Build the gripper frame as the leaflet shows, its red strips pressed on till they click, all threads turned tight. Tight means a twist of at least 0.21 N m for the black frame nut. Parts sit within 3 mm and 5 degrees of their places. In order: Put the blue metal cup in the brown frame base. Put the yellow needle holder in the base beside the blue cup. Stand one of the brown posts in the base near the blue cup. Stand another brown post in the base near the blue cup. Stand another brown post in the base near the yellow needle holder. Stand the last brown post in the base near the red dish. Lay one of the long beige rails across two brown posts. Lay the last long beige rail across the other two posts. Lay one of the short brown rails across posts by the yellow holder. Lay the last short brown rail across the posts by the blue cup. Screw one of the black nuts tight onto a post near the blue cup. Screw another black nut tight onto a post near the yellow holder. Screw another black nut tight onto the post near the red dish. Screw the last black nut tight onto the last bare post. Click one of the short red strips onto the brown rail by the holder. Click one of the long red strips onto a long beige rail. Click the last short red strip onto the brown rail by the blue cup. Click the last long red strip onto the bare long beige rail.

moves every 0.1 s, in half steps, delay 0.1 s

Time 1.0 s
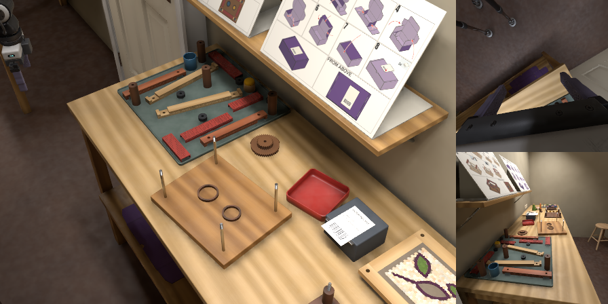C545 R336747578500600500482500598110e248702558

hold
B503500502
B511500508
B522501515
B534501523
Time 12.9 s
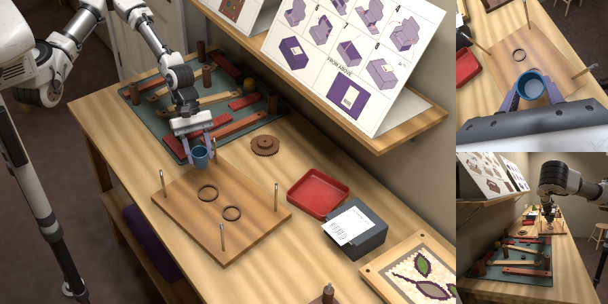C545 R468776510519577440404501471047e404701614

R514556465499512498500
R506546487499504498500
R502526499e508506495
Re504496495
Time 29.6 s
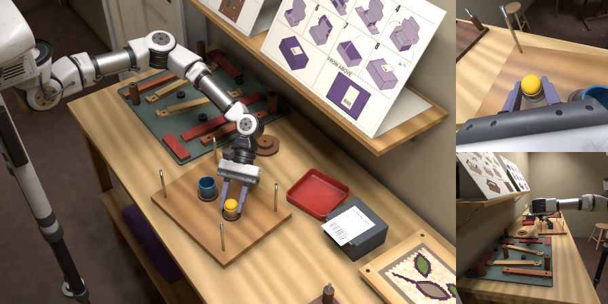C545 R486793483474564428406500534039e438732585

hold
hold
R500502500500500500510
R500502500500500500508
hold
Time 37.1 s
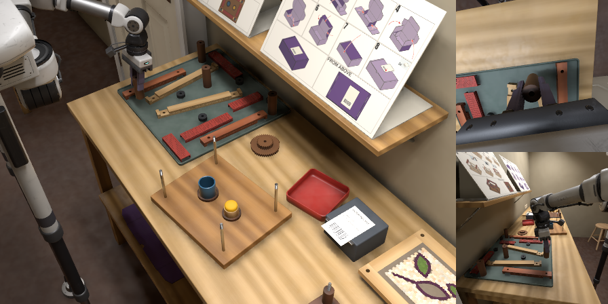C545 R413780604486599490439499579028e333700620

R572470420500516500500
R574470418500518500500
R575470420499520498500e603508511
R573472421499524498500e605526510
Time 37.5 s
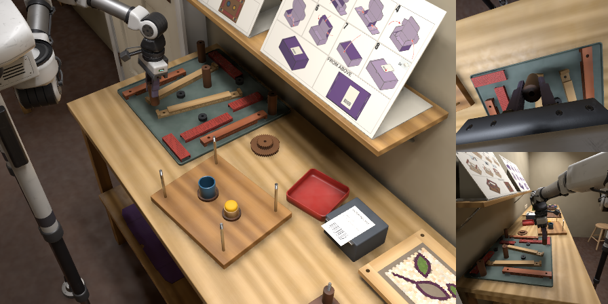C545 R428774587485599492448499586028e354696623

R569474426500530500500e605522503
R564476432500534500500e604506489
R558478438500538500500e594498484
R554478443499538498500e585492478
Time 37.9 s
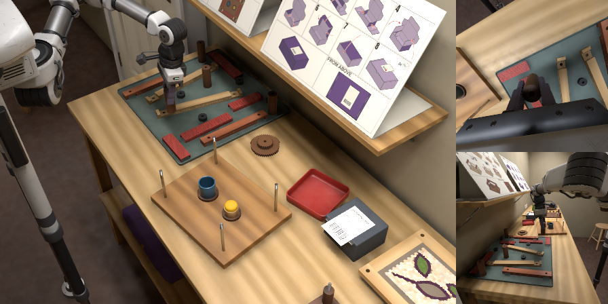C545 R442768571484599495467499594028e376699623

R558476438499536498500e590492470
R566472428500532500500
R571470421500526500500
R572470420500522500500
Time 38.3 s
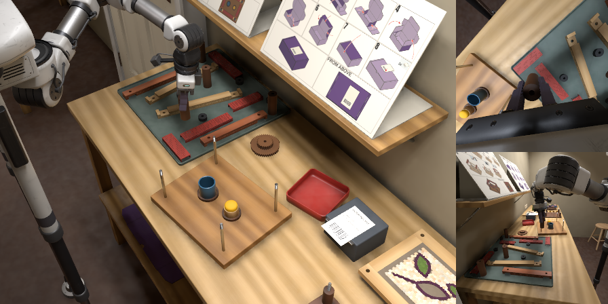C545 R454763557483599499493499600028e395698617

R572470420499518498500
R569472422499514498500
R558478434
R545486451
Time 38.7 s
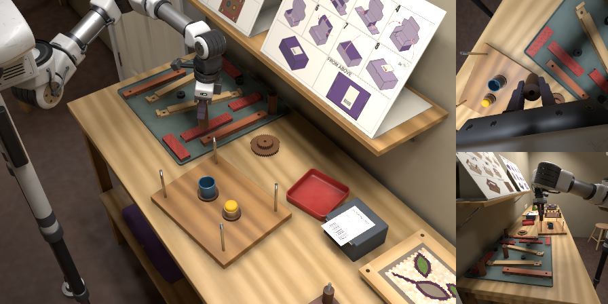C545 R469757540483599501506500600028e415697604

R525504472502500499500
R510518489
R502518499500500500500
hold
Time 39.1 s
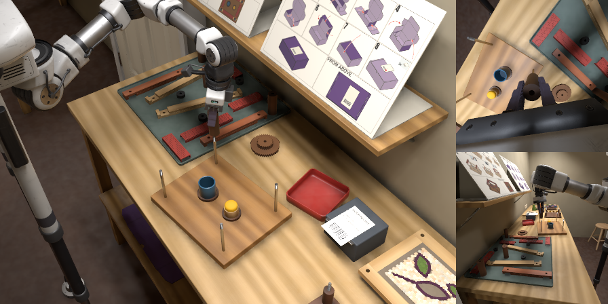C545 R475757533484599502507499600028e422698598

hold
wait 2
R496504500
R496508500498502501500
R496514500e498502504
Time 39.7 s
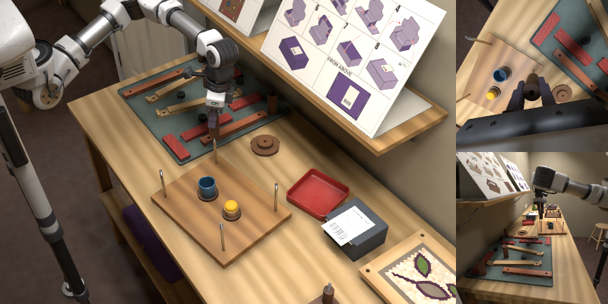C545 R475758533483599502507499600028e422698598

R498518501
R500526500
R500536500
R500544500
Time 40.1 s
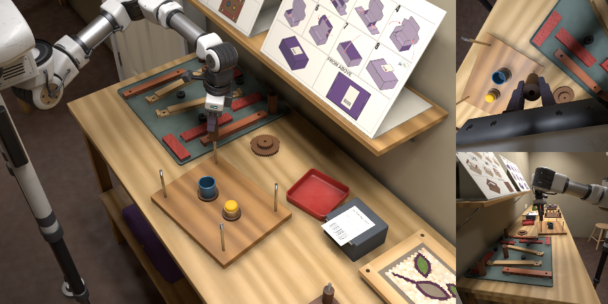C545 R475762533483599501508500600028e422700599

R500548500
R500550500
R499548498
R499550498
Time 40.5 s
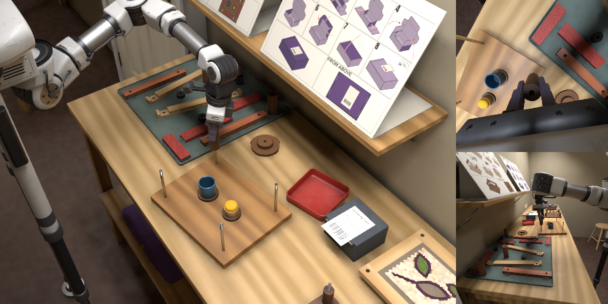C545 R475772533483599501508500600028e424704599

R500548500
R500548500
R500544500
R498536501
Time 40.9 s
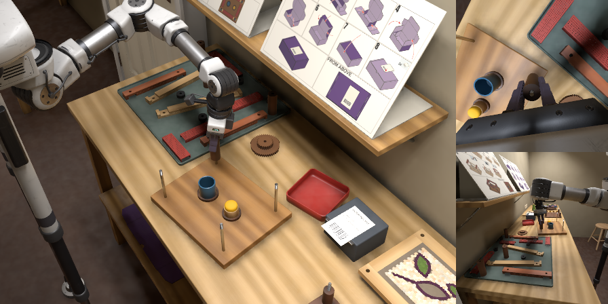C545 R475782533483599501508500600028e425710599

R500526500
R500514500
hold
hold
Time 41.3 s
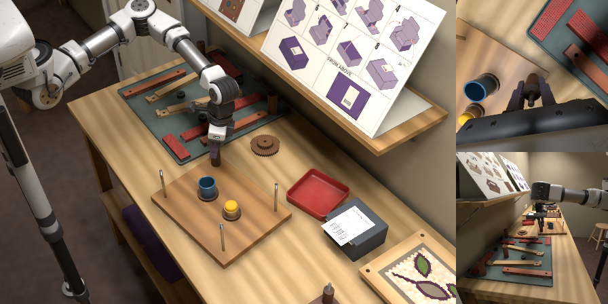C545 R475788533483599501508500600028e426713599

R498502501500500500519
hold
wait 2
R500502500
hold
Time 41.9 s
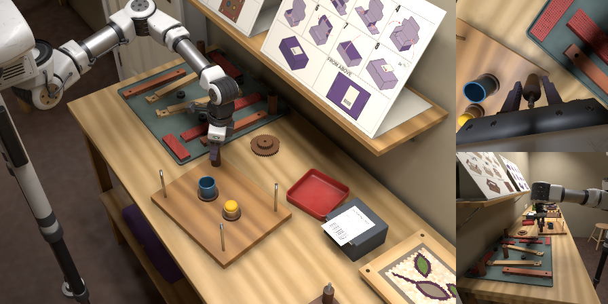C545 R475788533483599501508500600047e426713600

R500486500
R500462500
R498442501500496500500
R495432503499490503500
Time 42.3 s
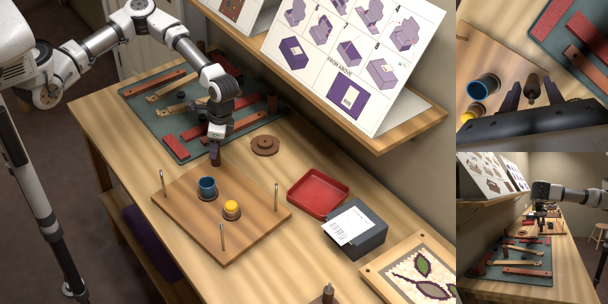C545 R475785533483599501508500600047e425711600

R489432509499476506500e479460508
R480440517500454507500
R470452528499440510500
R464462537496436512500
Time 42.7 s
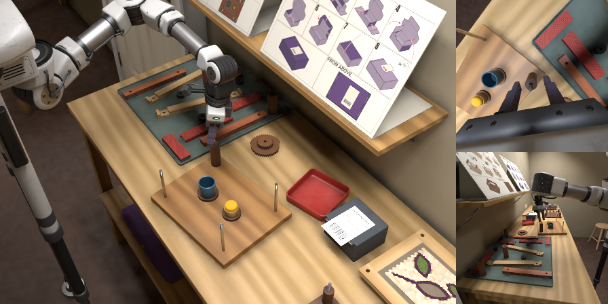C545 R472771535480598498490500599047e421703602

R459472544494434513500
R458480550494434513500
R458486557493436511500e415488548
R456492562492436510500e404486546
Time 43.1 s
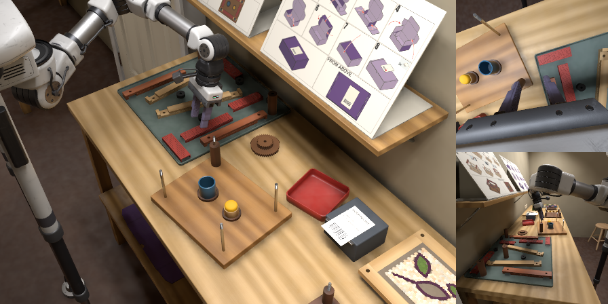C545 R464765544476596484445501584047e408700611

R456498570491436508500
R459502575490434506500
R463506580490434506500
R466508585489436505500
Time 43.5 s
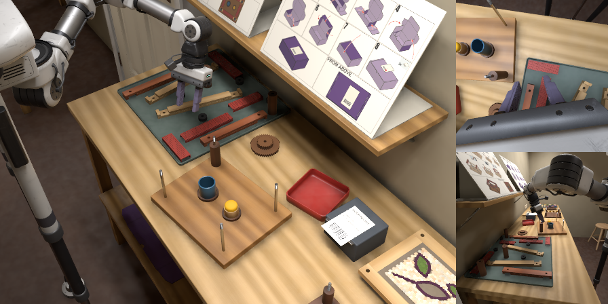C545 R455764559483593468413501549047e386699620

R469512590488436503500
R472514595488436503500e389510510
R475516600488436500500e395508502
R480518604490436499500
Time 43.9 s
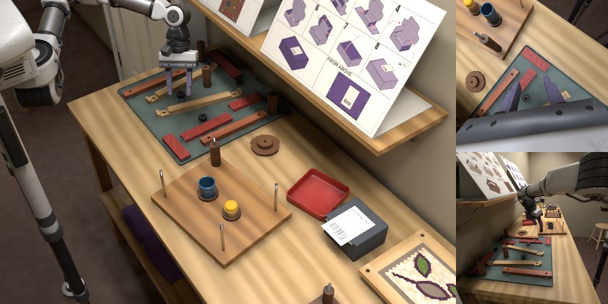C545 R449766577499589455400501504047e362701625

R484520607489436497500
R491520610489436497500
R495520614490434495500
R502520617491434494500
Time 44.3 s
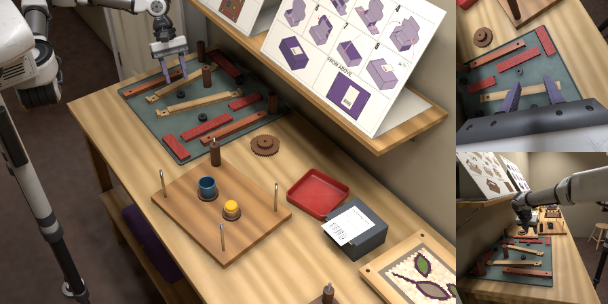C545 R446770600522585452409500458047e343705624

R506518619493436493500
R511518620492436491500e470512493
R518516620494436490500
R524514622496436490500
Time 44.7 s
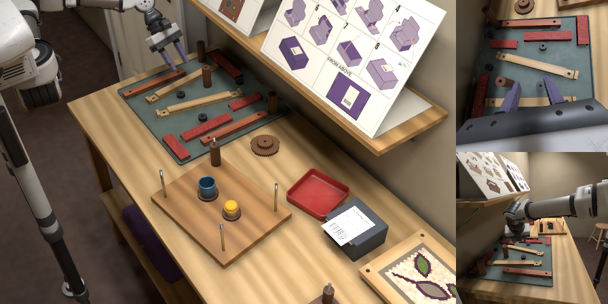C545 R447774625547580463438500421047e334709622

R530510620498434489500
R536508619498434489500
R540506614500434488500
R546504608502434487500
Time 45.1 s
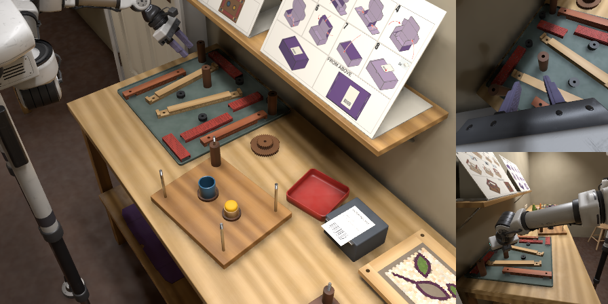C545 R453776650565575487481500402047e334709622

R547500594503448489500
R543498572501470494500
R533506545502488499500
R520518521
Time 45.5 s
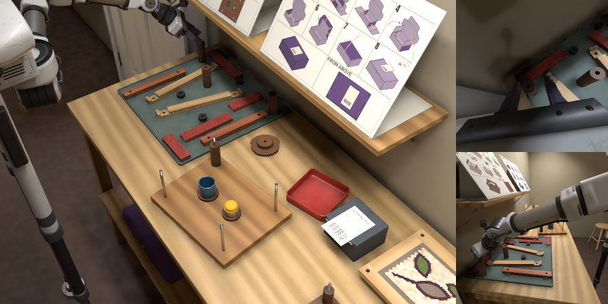C545 R462777670570570512517500401047e345705624

R508520505
R502512499
hold
hold
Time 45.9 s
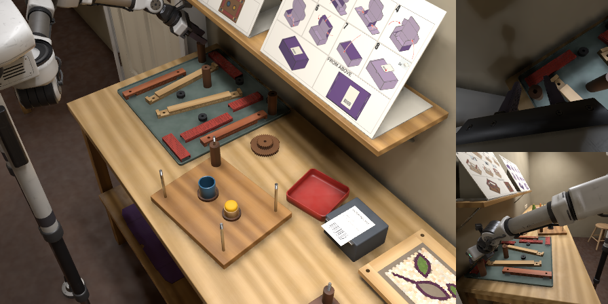C545 R464780673570570514518501402047e348707625

hold
hold
R499516498
R501534497
R501546497
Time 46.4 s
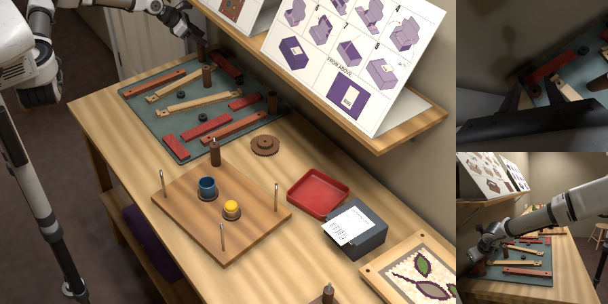C545 R464782672570570514518501402047e348707625

R501544497
R499536498
R500526500
R500514500
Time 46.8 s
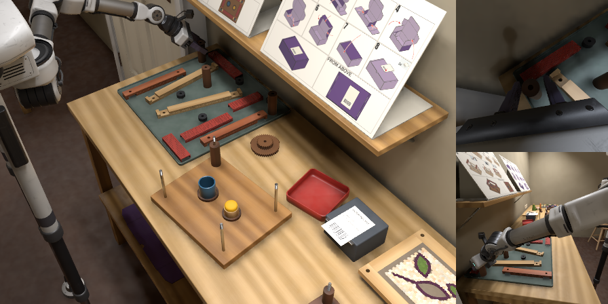C545 R464790672570570514518501402047e349712626

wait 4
R500500500500500500476
hold
hold
hold
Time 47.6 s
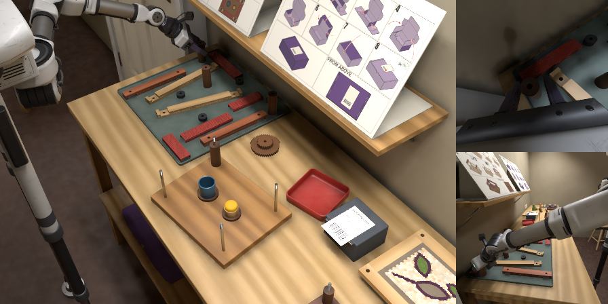C545 R464791672570570514518501402047e349713626

hold
hold
R500490500
R500472500500500500494
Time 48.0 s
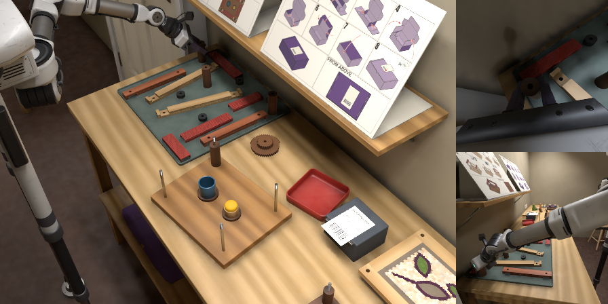C545 R464791672570570514518501402028e349713626

R500458500
R500458500
R501470502
R500486500
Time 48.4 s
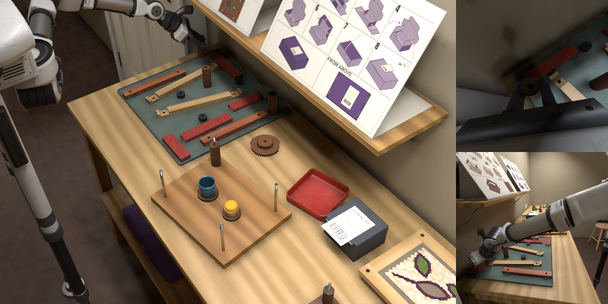C545 R464784672570570514518501402028e349709626

R500496500
hold
hold
R497494488
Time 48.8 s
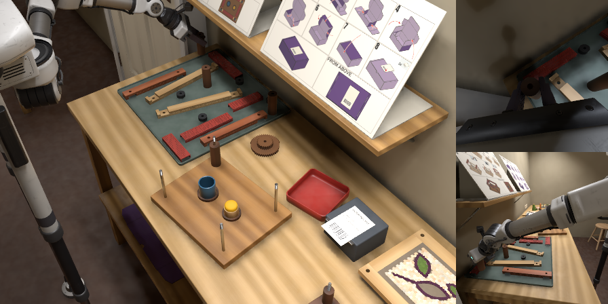C545 R464783672570570514518501402028e348708625

R494490471500504500500
R489486441500512500500
R487486414499520498500
R483484397499524498500
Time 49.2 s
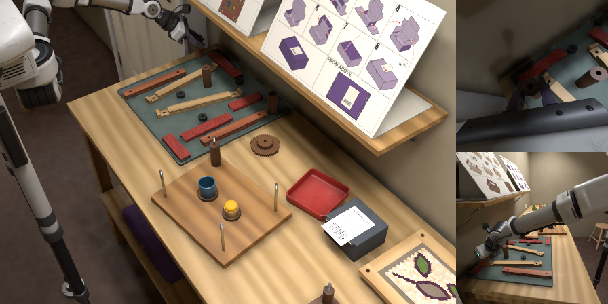C545 R463781663570570510513501401028e346705624

R482484388498526501500e462474484
R483482386498526501500
R485482385500524500500
R485484385500524500500
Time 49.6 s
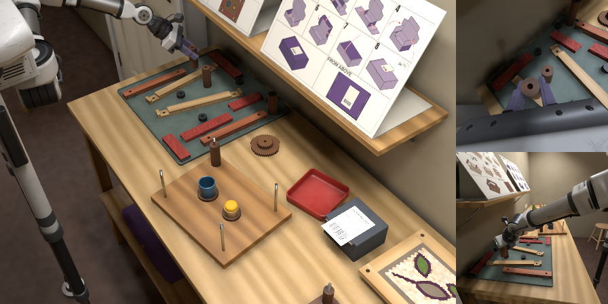C545 R459777641571570497496501400028e338700621

R486484384500526500500
R486484384498528501500
R486482384498528501500
R489482384499528498500
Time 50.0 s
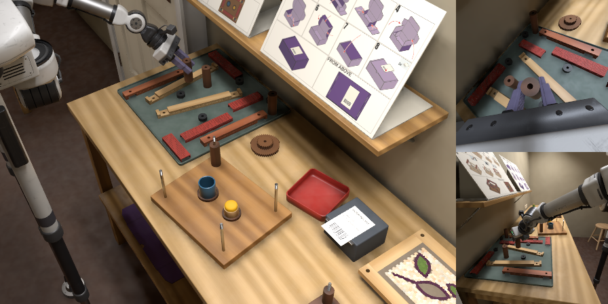C545 R456774616569571485477501403028e333695618

R491482383499530498500
R491482383500532500500
R492482385500534500500
R494482384498538501500
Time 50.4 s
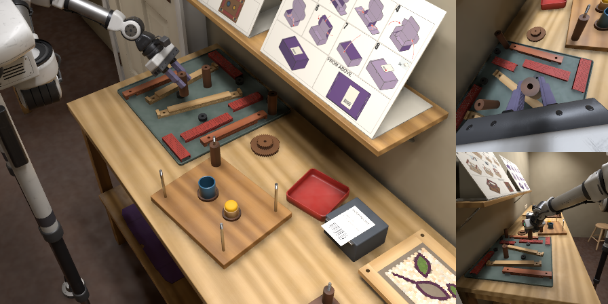C545 R453770592564571470457501410028e332693617

R494480384498538501500
R495480386500538500500
R494480388500538500500
R493480391497540499500
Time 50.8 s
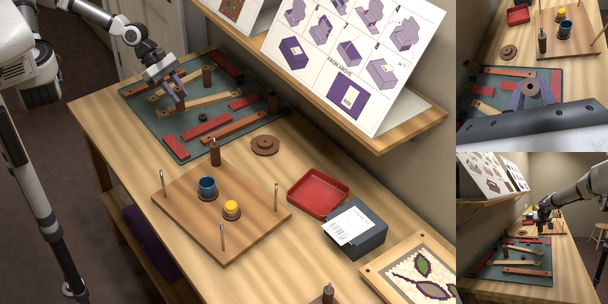C545 R452766568553571454434501425028e337695619

R493478391497540499500
R492478389500538500500
R488478387500536500500
R487478388500536500500
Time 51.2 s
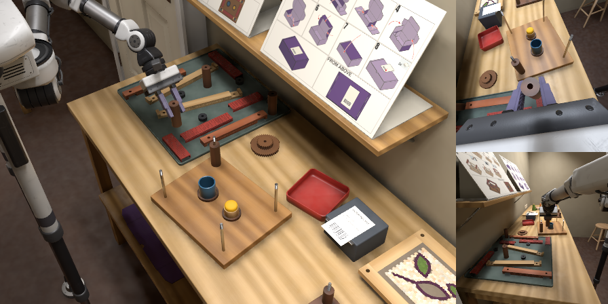C545 R450762545538571441416501446028e349697623

R485476389500534500500e586484498
R482478388500532500500e592476490
R481478390500530500500e595498493
R479480391498528501500e596506492
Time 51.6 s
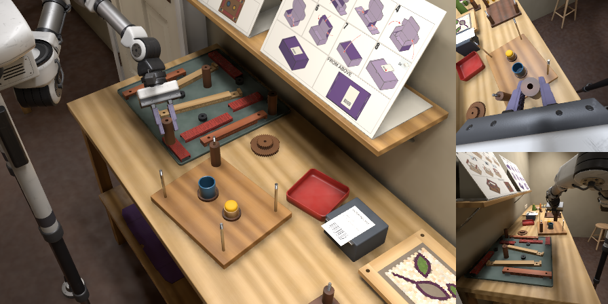C545 R446757521523571434405501468028e367694622

R479482398497524499500e595498479
R482486415e575490477
R486492436500504500500e557494481
R492508465e536502489
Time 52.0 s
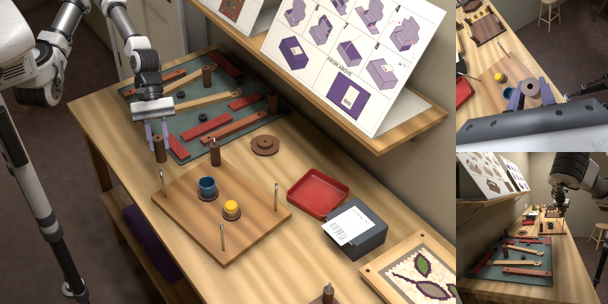C545 R442754501514571431402500481028e386693618

R497520488e520512497
R499516498
hold
hold
